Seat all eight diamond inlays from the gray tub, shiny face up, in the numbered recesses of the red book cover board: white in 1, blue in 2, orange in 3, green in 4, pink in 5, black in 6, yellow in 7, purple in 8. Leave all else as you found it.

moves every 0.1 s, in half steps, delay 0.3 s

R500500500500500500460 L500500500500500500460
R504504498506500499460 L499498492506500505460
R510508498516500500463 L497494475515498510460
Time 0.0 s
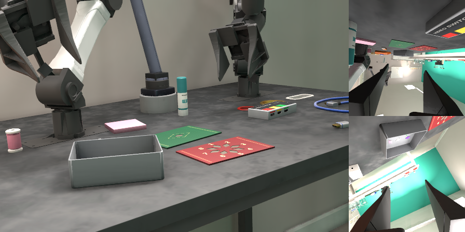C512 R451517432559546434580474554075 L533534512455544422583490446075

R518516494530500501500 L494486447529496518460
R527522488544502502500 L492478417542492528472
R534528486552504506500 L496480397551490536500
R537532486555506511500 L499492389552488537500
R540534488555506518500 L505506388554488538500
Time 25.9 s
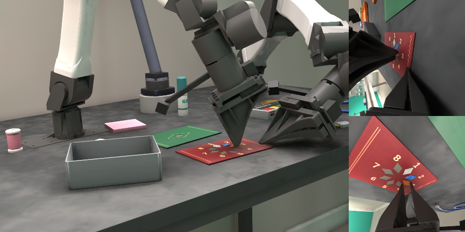C512 R527556448545589501496501600021 L536558449425557466553582523000

R497490500
R500482503500502500484
R500482500500516503500
R500486497498534506500
R497490495500564510500
R494494495503588515500
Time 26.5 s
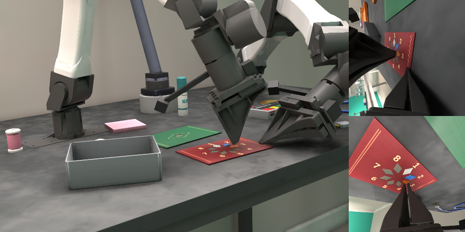C512 R526555448544590501496501600000 L536558449425557466553582523000

R492500494506598518500
R494506495507592516500
R493510497507570513500
R496508499505546509500
R499504502503522505500
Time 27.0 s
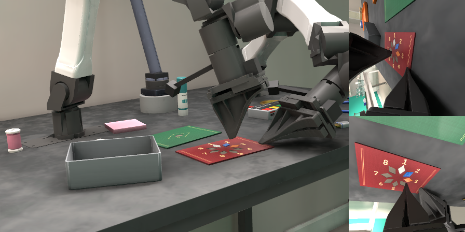C512 R525554447530594483547501588000 L536558449425557466553582523000

R500502500502510501500
hold
hold
R501508498
R501516496500502500500
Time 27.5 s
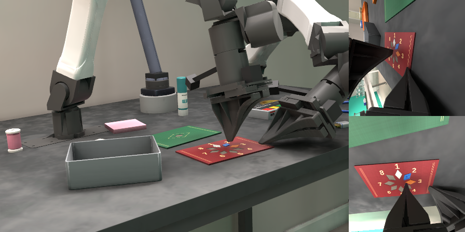C512 R524555447517596478575501566000 L536558449425557466553582523000

R498518499
R494518501500502503500
R492514504
R491510505
R488510506
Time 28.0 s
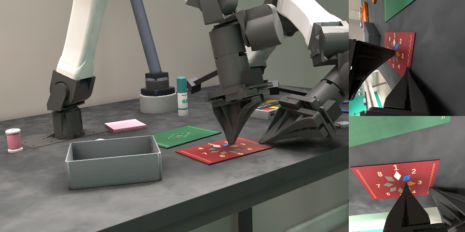C512 R524557447517596478576501565000 L536558449425557466553582523000

R485510509
R481512511
R479512514
hold
hold
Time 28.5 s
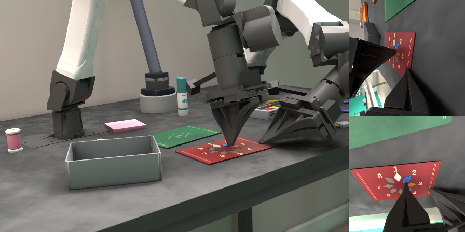C512 R524557447519596477576501565000 L536558449425557466553582523000

hold
R475514516
R472514519
R471514517
hold
hold
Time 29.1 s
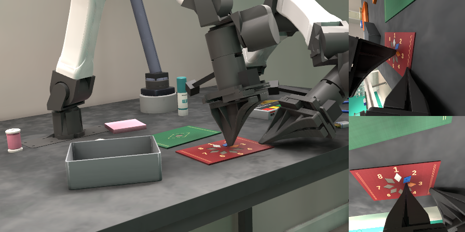C512 R524557447520595476576500565000 L536558449425557466553582523000

hold
R471514517
R468514518
hold
hold
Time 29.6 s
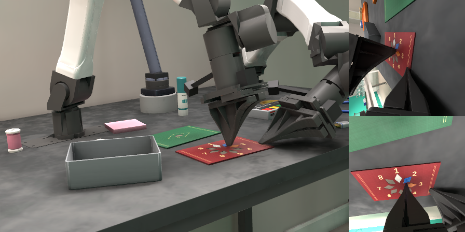C512 R523557448521595476576500565000 L536558449425557466553582523000

R481502505506500512500
R492490491
R501476486
R510468485
R507474491
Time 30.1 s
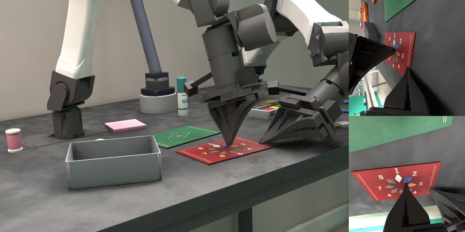C512 R523557447520595476576500564000 L536558449425557466553582523000

hold
hold
hold
R498484499502504501520
R491464495502510501500
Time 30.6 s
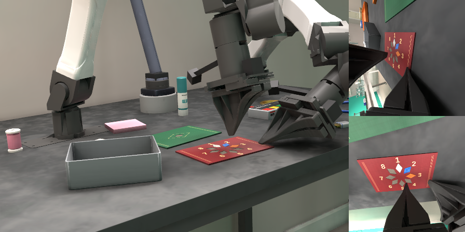C512 R524552445517596478576502564000 L536558449425557466553582523000

R463446478503520502500
R428440458505528504500
R401448441506534505500
R389464434507534503500
R382482436509534502500
R377496440510534503500
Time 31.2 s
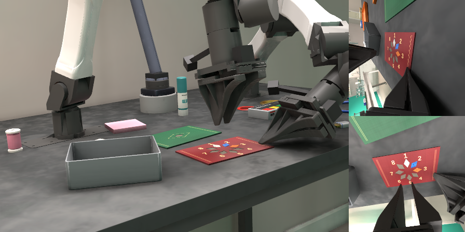C512 R517544442512597478583503556020 L536558449425557466553582523000

R377504443512534504500
R384516446510534503500
R419546463509532502500
R455574482509528502500
R483574496507516501500
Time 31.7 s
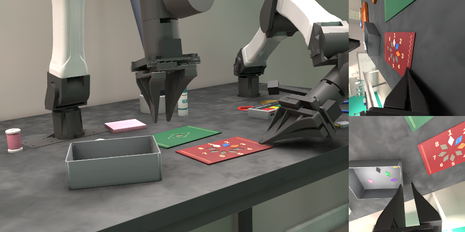C512 R490540426503598482595502530020 L536558449425557466553582523000

R494556501
R499530502
hold
hold
R499506504503502500500
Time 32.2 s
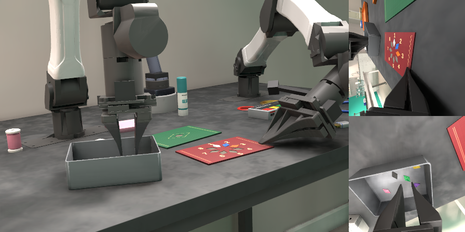C512 R479553420499599487599502513020 L536558449425557466553582523000

hold
R500512503
R500516500
R500520500
R502518501
R499514502
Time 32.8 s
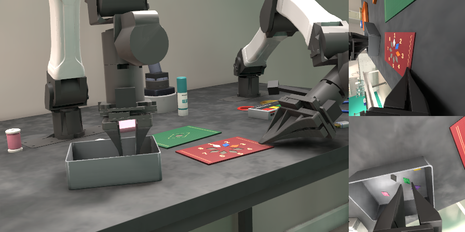C512 R479555420499599487599502513020 L536558449425557466553582523000

R499510502
hold
R500508503500502500488
hold
hold
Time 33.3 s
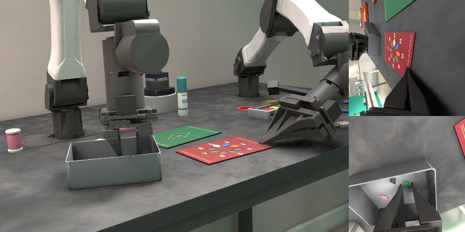C512 R479557420499599487599502513020 L536558449425557466553582523000

hold
R498508503
R498508503503500500490
hold
hold
hold
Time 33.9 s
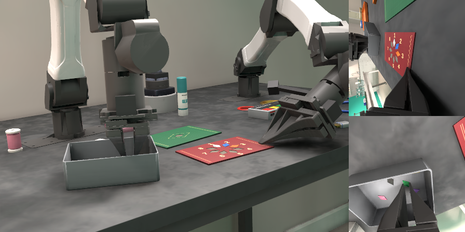C512 R479557420499599487599502512011 L536558449425557466553582523000

hold
R496486499500498500500
R495462496497492500500
R504430495493482499500
R518408497488474496500
R551418513484468495500
R586444533484464495500
R609474549484464495500
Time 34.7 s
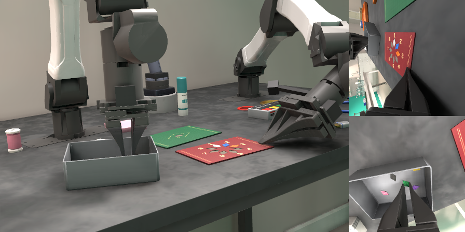C512 R479552420500599486598503517011 L536558449425557466553582523000

R616492554485466493500
R614502556486466492500
R614510553486466492500
R614522553486466492500
R611536550486466492500
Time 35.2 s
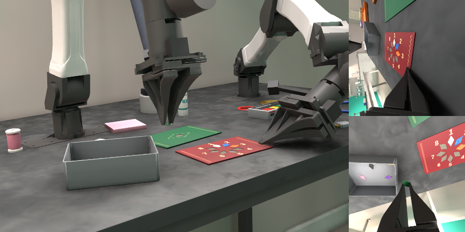C512 R498541428510596475590502543011 L536558449425557466553582523000

R593552544489468491500
R574562536491470493500
R544558525494478495500
R520548513496488499500
R505532507497494500500
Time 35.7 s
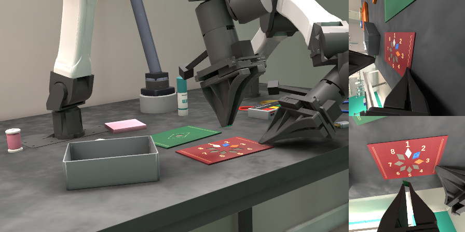C512 R524547439525592470575501566011 L536558449425557466553582523000

R500524503
R498516503
hold
hold
hold
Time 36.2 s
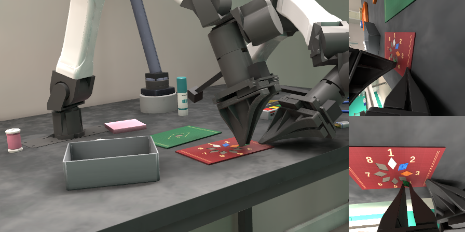C512 R530556443531590470568501573011 L536558449425557466553582523000

R489508504
R481508505
R473510509500498503500
R467510512
R466512511
R467514509
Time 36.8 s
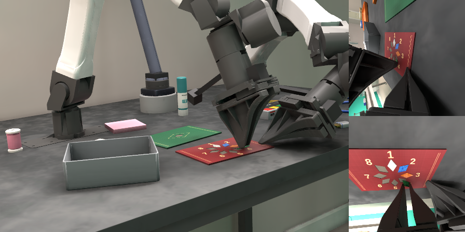C512 R529556442532590469568501573011 L536558449425557466553582523000

R471514507
hold
hold
hold
R474514510
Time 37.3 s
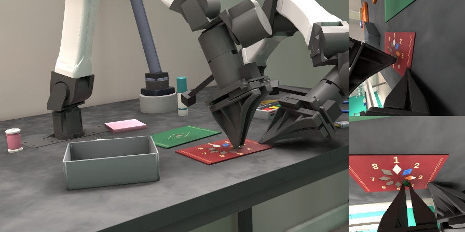C512 R527556443534589468568500573011 L536558449425557466553582523000

R473514509
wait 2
R482510506502500507500
R492506504502500504510
R492506501502500504505
R492502501
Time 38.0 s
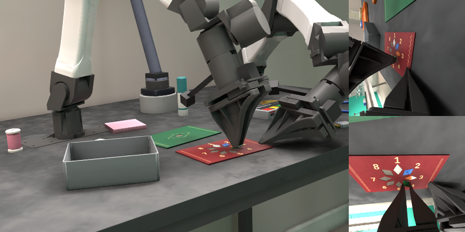C512 R527556443534588468568500573011 L536558449425557466553582523000

R493486499500496503500
R491464493502494501500
R468440479503486505500
R435428463507480508500
R405436449507476511503
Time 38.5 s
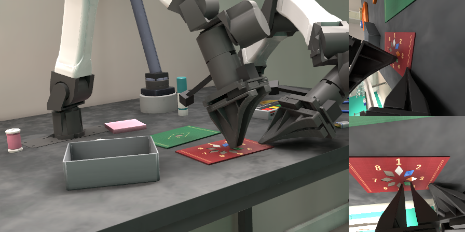C512 R526556443533589469568501574016 L536558449425557466553582523000

R388452444507476513500
R384470443507474516500
R384478443509474515500
R383484442507474513500
R381488443506476515500
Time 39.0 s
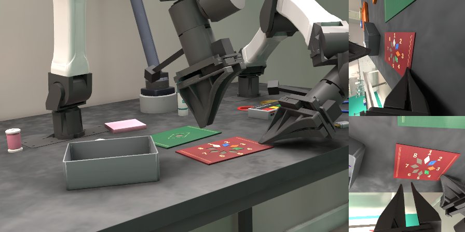C512 R509543434530593478556502583019 L536558449425557466553582523000

R384504443505476517500
R391522444506476515500
R408550449506476515500
R426568458504478514500
R452566474504484511500
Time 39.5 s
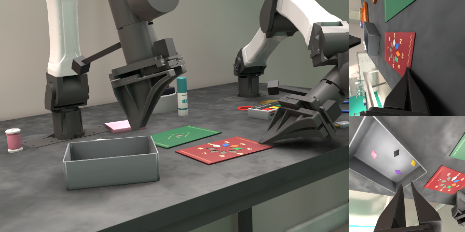C512 R481541421520597488537504593019 L536558449425557466553582523000

R473550489504490508500
R488528496
hold
hold
hold
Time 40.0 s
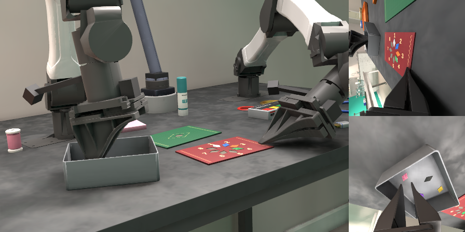C512 R466553412512599494522504597019 L536558449425557466553582523000

R498510503499500504500
R496514505498502509500
R496518505498502509500
R499516504
R500514503
R500510503
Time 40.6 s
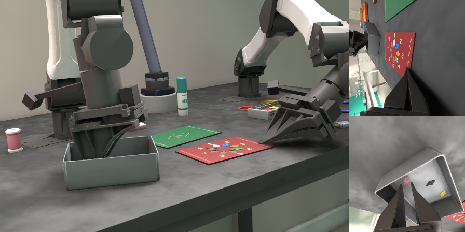C512 R466555412510599493522505597019 L536558449425557466553582523000

R500510503502500501489
hold
hold
hold
hold
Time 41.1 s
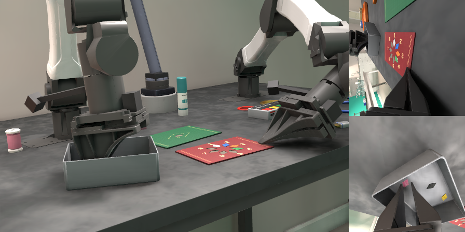C512 R466557412508599492522506597017 L536558449425557466553582523000

hold
R506486505501500498490
R514462508498502496500
R534432515496504492500
R558416521494508488500
R586422530494510482500
R604442542494510482500
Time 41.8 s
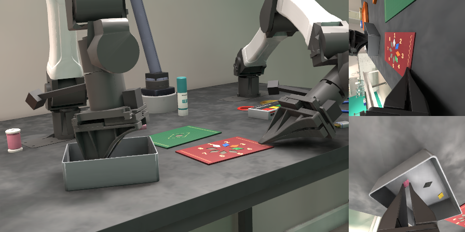C512 R466555414508599493522505597011 L536558449425557466553582523000

R615470551495510483500
R623490555495510483500
R625502552495510483500
R628510548495510483500
R625522546495510483500
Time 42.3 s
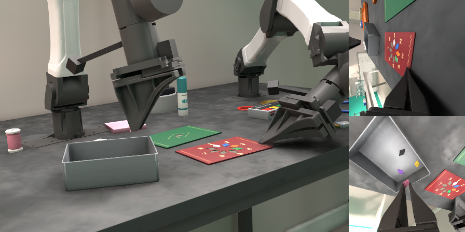C512 R486541421519597488530506595011 L536558449425557466553582523000

R616534547495510483500
R600550542494510485500
R577560531494508488500
R548560523496506492500
R523548513
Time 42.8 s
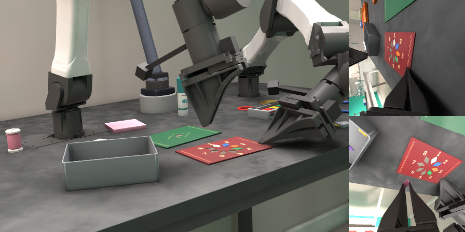C512 R515544433531593482538505592011 L536558449425557466553582523000

R507534508
R502524501500502500500
R499516502
hold
hold
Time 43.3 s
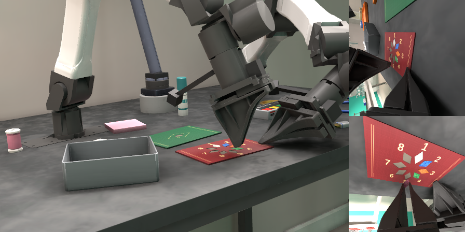C512 R527555437537590478542505590011 L536558449425557466552582523000

hold
R491508508
R486508514500500503500
R481508521
R480508522
R477510522
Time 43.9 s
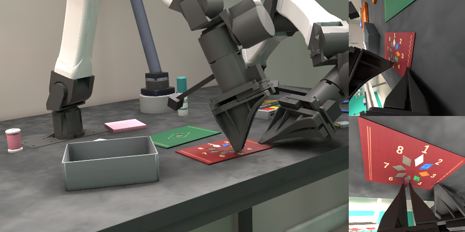C512 R527556438537590478543505590011 L536558449425557466553582523000

R477512522
hold
R482514516505498507500
hold
R482512516
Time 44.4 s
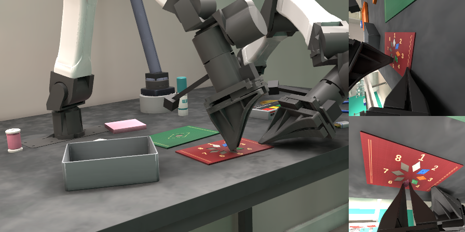C512 R525556440539589476543505590011 L536558449425557466553582523000

hold
R488508511503500505500
R493506505502500501510
R495504503502500501505
hold
R497504507
R496500505
R494484501
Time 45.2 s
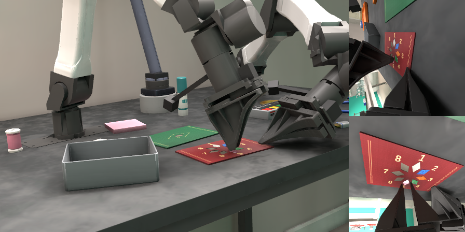C512 R525556440539589475544506590016 L536558449425557466552582523000

R488464496502502504500
R464440481504506508500
R432428466508510512504
R400436458510514513500
R383454458512514514500
R372466459512514517500
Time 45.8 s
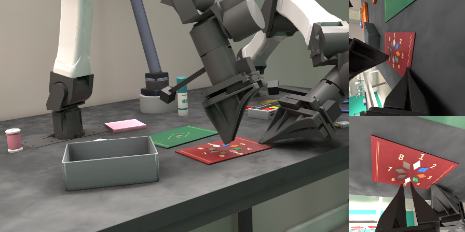C512 R521551439535591477545506589016 L536558449425557466552582523000

R370476458515514517500
R369490456513514516500
R373510454514514514500
R398540464513512513500
R425566478514512511500
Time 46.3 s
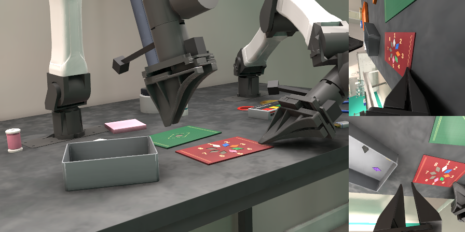C512 R494541429520596482554504584020 L536558449425557467553582523000

R454570494512510510500
R479554501508506506500
R495528503
R499512502
hold
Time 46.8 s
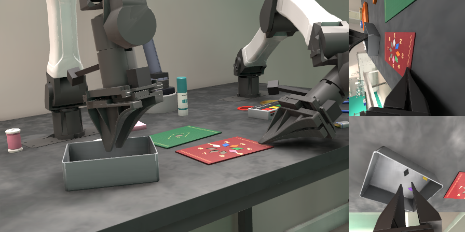C512 R472551421509599490562502578020 L536558449425557467553582523000

hold
R501508508502500501500
R502514514
R503520512
R502522507502500501500
R502518501
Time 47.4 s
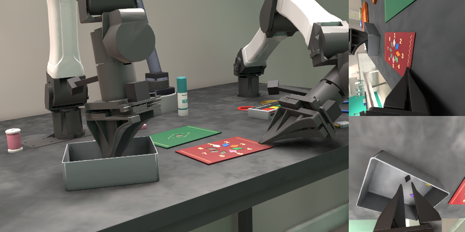C512 R472554421508599491563502578020 L536558449425557466552582523000

R500512500
hold
R500508503502500501488
hold
hold
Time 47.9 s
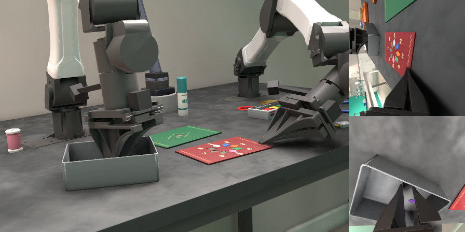C512 R472557423508599492563501578020 L536558449425557466552582523000

hold
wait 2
R501484498498502499490
R507458495498506496500
R525426494493514492500
R549406496487522487500
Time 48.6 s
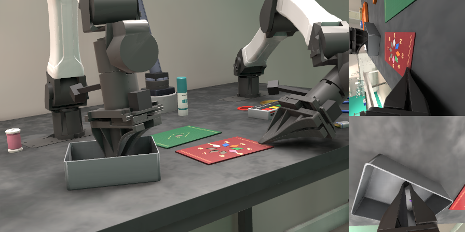C512 R472557423508599492563501577011 L536558449425557467552582523000

R581420508484530485500
R605450525484530485500
R618484538486530486500
R620502542486532486500
R623518542483532486500
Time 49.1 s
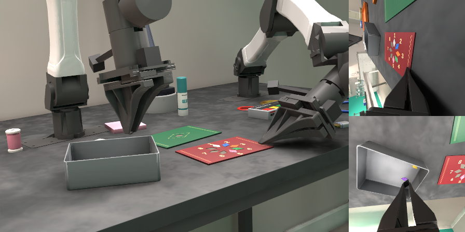C512 R483542423513598483575501567011 L536558449425557467552582523000

R620532539484530488500
R605552535485528490500
R580562528488526493500
R551558520489518494500
R524548512494512498500
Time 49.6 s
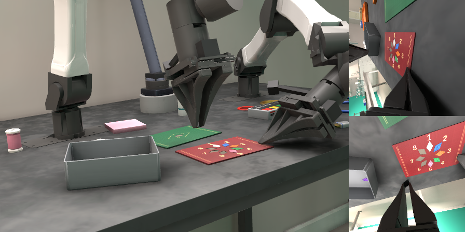C512 R511545433518593468589499546011 L536558449425557467552582523000

R507536508
R500526503499502502500
hold
hold
R499506502
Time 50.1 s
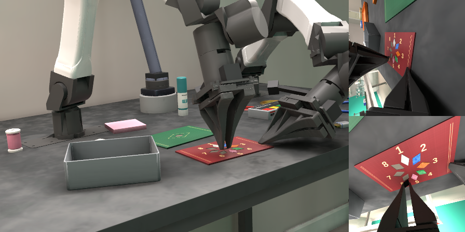C512 R520555436517590460593498536011 L536558449425557467552582523000

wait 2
R498506512500498500500
R497506520
R497506526
R496506527502498504500
R497506529503498502500
R497508529
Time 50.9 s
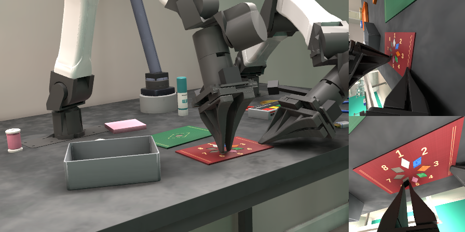C512 R520556437518590459593498536011 L536558449425557467552582523000

R499508527
hold
hold
hold
R497508526
